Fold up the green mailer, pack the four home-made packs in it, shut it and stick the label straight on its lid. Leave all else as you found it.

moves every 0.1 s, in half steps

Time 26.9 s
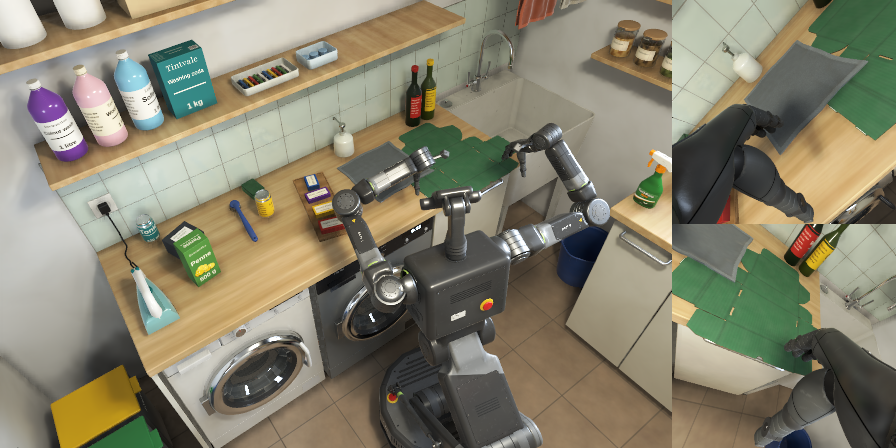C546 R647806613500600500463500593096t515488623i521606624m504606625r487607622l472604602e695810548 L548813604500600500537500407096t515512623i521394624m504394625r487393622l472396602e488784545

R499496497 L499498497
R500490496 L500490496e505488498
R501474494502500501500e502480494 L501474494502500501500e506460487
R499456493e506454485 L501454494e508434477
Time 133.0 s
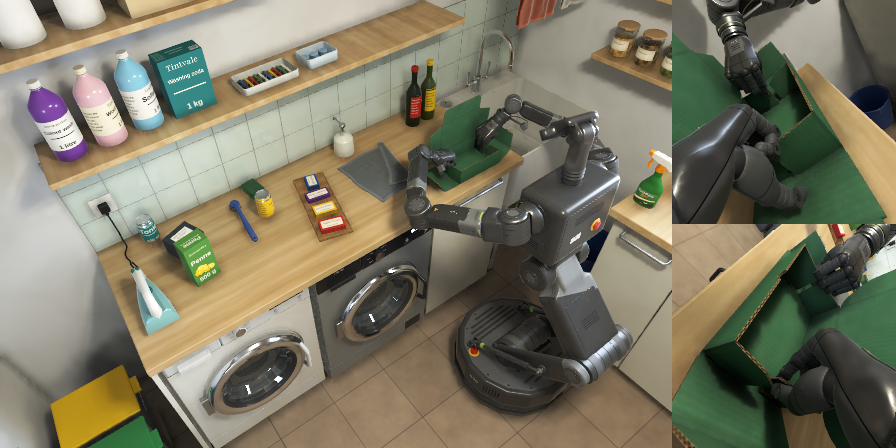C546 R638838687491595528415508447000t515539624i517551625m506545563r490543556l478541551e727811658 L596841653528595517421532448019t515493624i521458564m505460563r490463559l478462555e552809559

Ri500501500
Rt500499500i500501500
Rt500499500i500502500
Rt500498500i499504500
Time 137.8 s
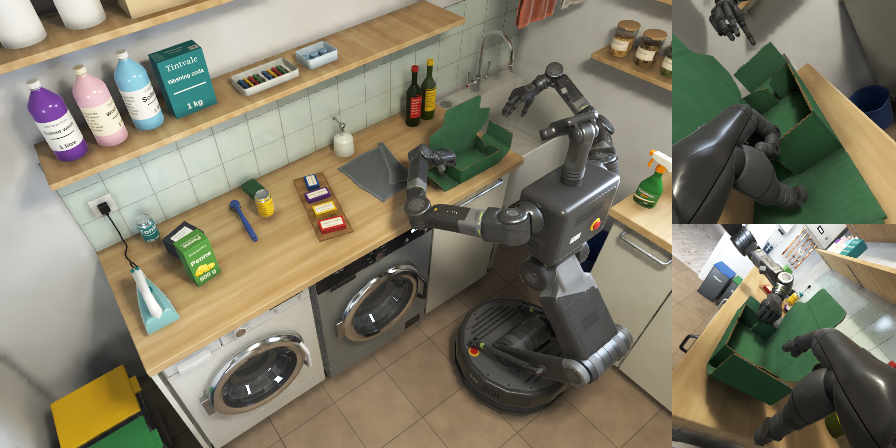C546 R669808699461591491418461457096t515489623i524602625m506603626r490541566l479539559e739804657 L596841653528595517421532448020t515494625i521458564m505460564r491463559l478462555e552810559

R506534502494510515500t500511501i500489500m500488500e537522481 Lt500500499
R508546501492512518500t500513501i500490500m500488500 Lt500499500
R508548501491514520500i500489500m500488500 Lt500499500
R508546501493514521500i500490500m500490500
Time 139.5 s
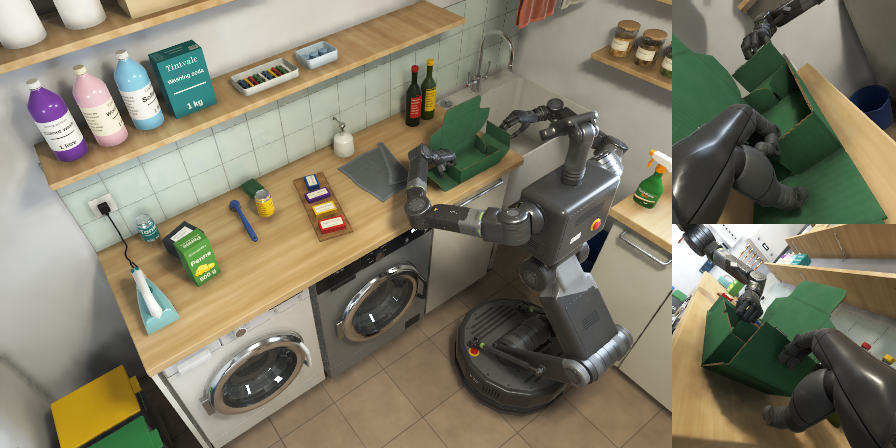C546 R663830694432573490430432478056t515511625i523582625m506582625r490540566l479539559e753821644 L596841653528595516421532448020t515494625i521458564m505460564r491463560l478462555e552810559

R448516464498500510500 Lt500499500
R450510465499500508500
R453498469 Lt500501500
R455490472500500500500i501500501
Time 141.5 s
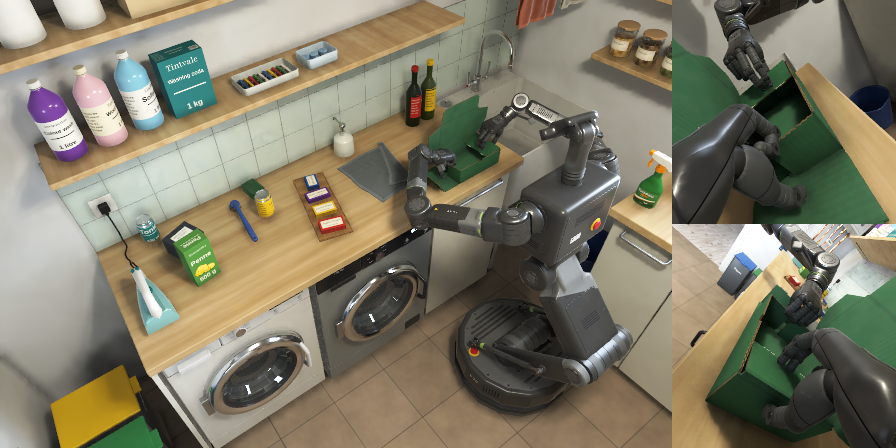C546 R639833680470595493419471449052t516512624i524579625m506579624r490541560l478541554e731813657 L596841653528595516421532448019t515493625i521458563m505460564r490463559l478462555e552810559

Rt499502500 Lt500501500
Rr500500502l501499502
R498502499t500508500i500498500m500498500
R502504501l500500501 Lt500499500
Rt500509500i500497500m500497500 Lt500501500
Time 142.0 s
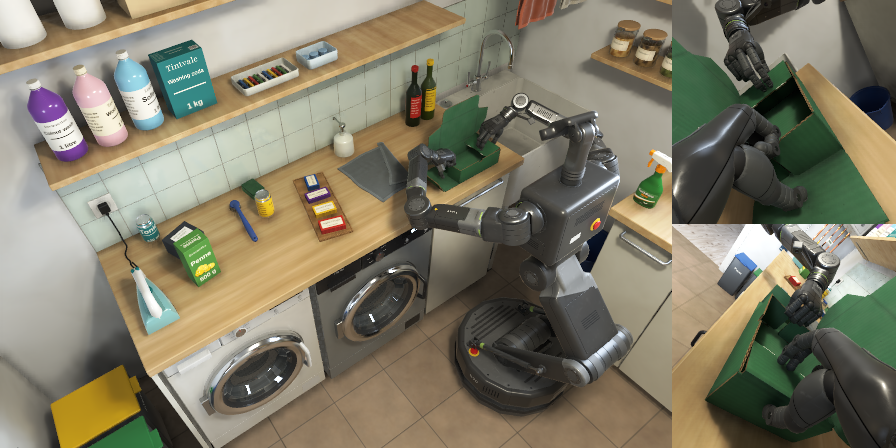C546 R639833680470595493419471449051t516513624i523579625m506579625r490541562l479540556e732813657 L596841653528595516421532448020t515494625i521457563m505460564r490463559l478462555e552810559

R502504501t499507500m500497500 Lt500501500
R500504500 Lt500499500
R500504500 Lt500499500
R500504500t500506499i500496500m500496499 Li500501501
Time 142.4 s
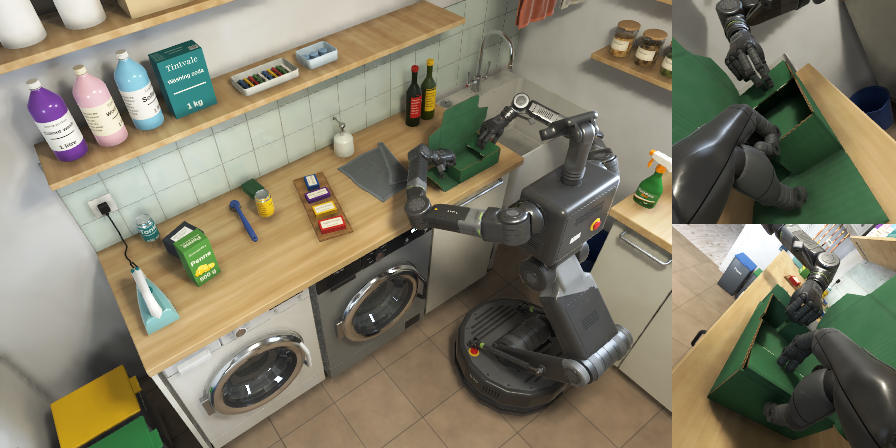C546 R639833680470595493419471449047t515516625i523578625m506578625r490541562l479540557e732813657 L596841653528595516421532448020t515493625i521457563m505460564r490463559l478462555e552810560

R500504500m500495499 Lt500502500
R500504500t500506499 Lt500501500
R500504500 Lt500499500
R502504501 Lt500499500
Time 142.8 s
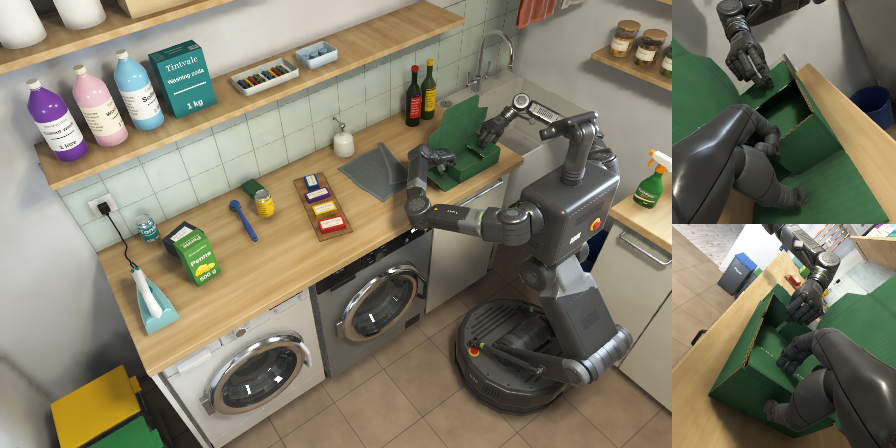C546 R640833681470595493419471449042t516518624i523575625m506574624r490541562l479540557e732814657 L596841653528595516421532448020t515494625i521458563m505460564r490463559l478462555e552810560

Rt500506500i500497500m500497500
R502504501 Lt500502500
Ri500497500m500497500 Lt500501500
R502506501t500505500i500496500m500496500 Lt500499500
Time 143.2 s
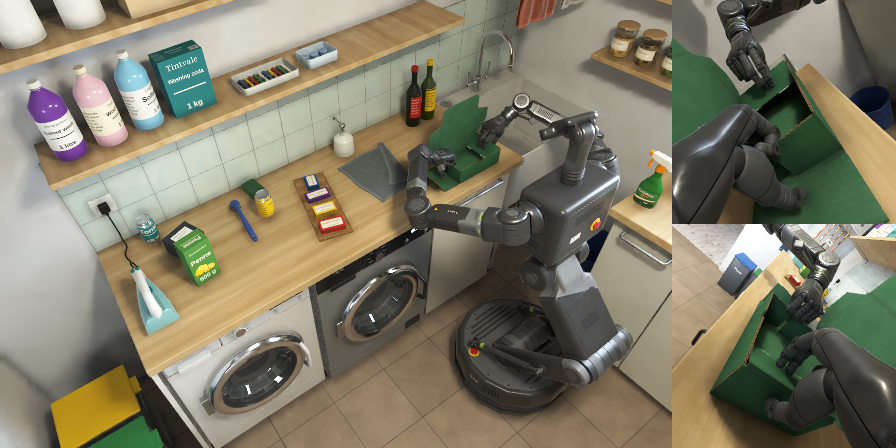C546 R640834681470595493419471449038t516520624i523574625m506573625r490541562l479540557e732814657 L596841653528595516421532448020t515495625i521458563m505460564r490463559l478462555e552810560

Rt500505500
R502506501t500505499i500496499m500496499
Rt500506499i500496499m500496499 Lt500502500
R503504499m500496499 Lt500501500r501500500
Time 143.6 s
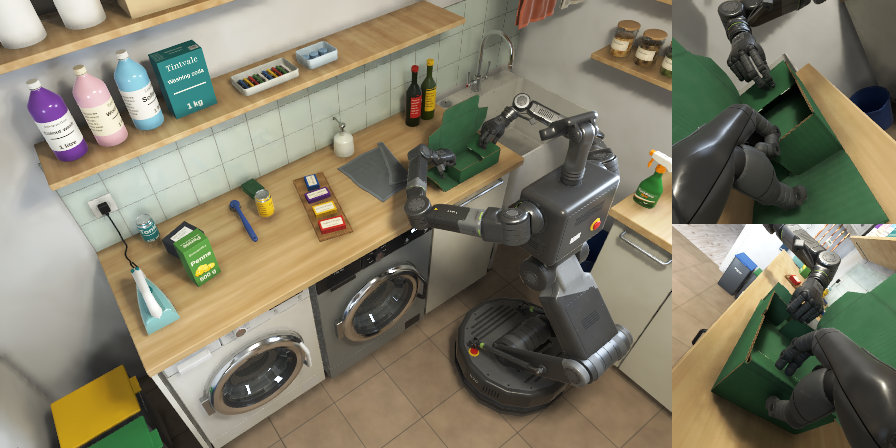C546 R641834681470595493419471449033t516522624i524571625m506571624r490541562l479540557e733814657 L596841653528595516421532448019t515493625i521458563m505460564r490463559l478462555e552810560

R503504499
R502504501 Lt500499500
R502504501i499497500m500497500
R502504501
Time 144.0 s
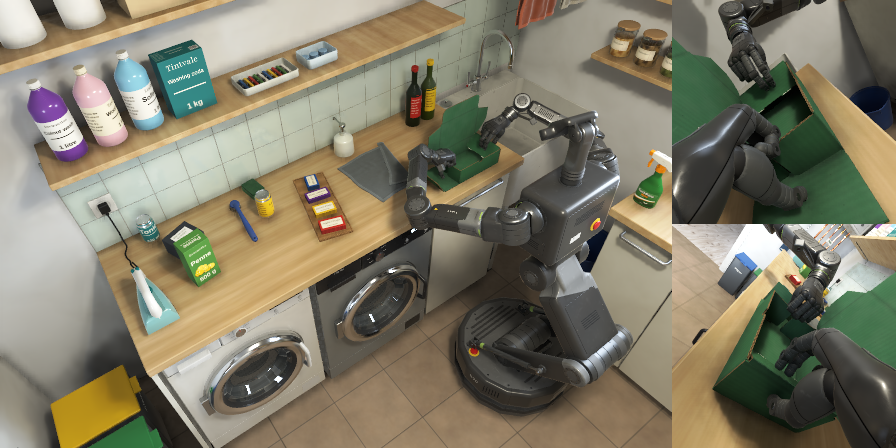C546 R641834681470595493419471449030t515524624i524570625m506570624r490541562l479540557e733814656 L596841653528595516421532448020t515494625i521458563m505460564r491463559l478462555e552810560

Lt500502500
R502504501t500504500i500497500m500496499 Lt500501500
R502504501 Lt500499500
Ri500497499
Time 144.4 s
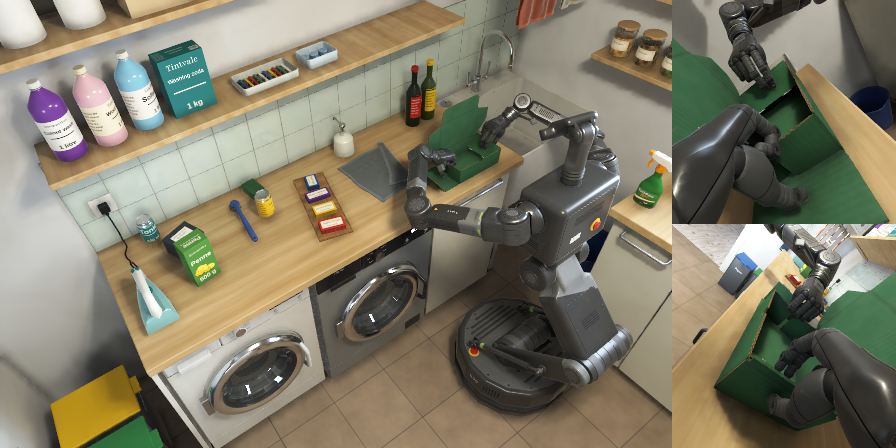C546 R642835682470595493419471449028t515525624i523568625m506568625r490541562l479540557e733814656 L596841653528595516421532448020t515494625i521458563m505460564r491463559l478462555e552810560

R500504500t501505499i500496499m500496499
Lt500502500
Rt501507499m500496499 Lt500502500
Rt501507499i500496499 Lt500500499
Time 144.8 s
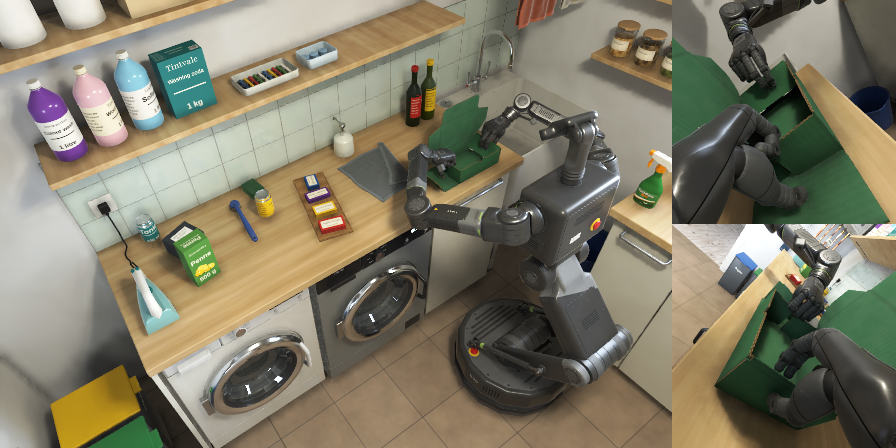C546 R642835682470595493419471449025t516526624i523567625m507566624r490541562l479540557e733814656 L596841653528595516421532448020t515494625i521458563m505460564r491463559l478462555e552810560

R499502497t501508499m499495499l500500499
Rt501509498i499495499m499495498r500500499 Lt500499500i500499500
Rt501510498i499495499m500494498
Rt502512498i499494499m500494498
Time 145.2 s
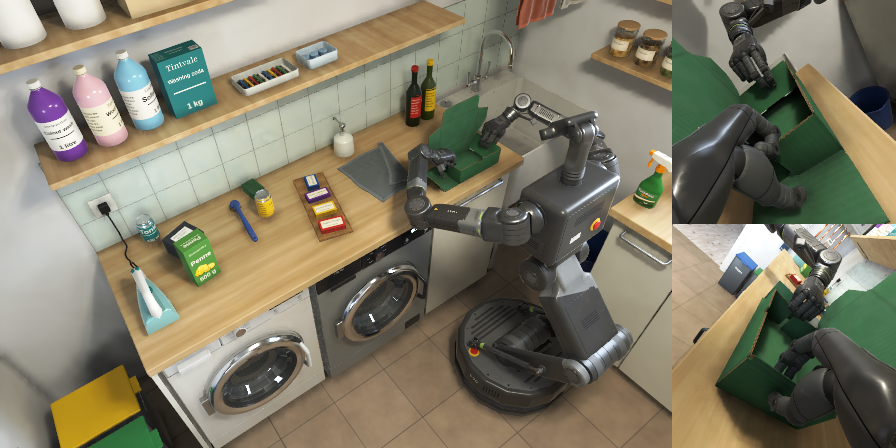C546 R642835682470595493419471449021t515528624i523565624m506564624r490541561l479540556e733814656 L597841653528595516421532448020t515494625i521457563m505460564r491463559l478462555e552810560

Rt502512497 Li500500501
Rt502514497i499494499m500494498r499500499l500501499
Rt502515496i500494498m500494498
R494500498t502515496i500494498m500493498 Lt500502500
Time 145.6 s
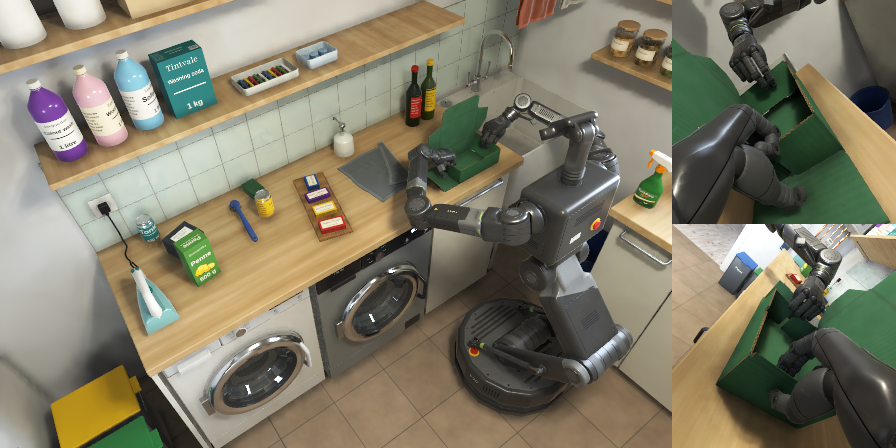C546 R642835682470595493419471449015t516531623i523561624m506561623r490541561l478540555e733814656 L597841653528595516421532448020t515493625i521457563m505460564r491463559l478462555e552810560

R486496496t502516495i499494498m499493498r500501499l501500499 Lt500501500
R482496497500498500500t502517494i499494498m499493497 Lt500499500
Rt502519494i499493498m499492497r500501499 Lt500499500
R494498498499498502500t502520493l500500499 L498514495
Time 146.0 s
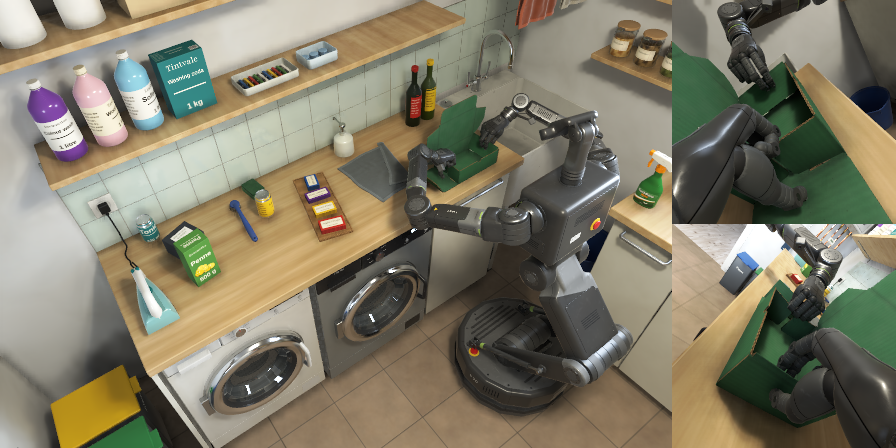C546 R640835682471595493419472449013t515532623i523560624m506560624r490542560l479541554e731814657 L596841653528595516421532448020t515494625i521457563m505460564r491463559l478462555e552810560

Rt503521493i499492498m500491496r500500499 Lt500502500
R499500497t503522492 Lt500501500
Rt503524491i499490497m500489495r500500499 Lt500499500
R499500497t503525491
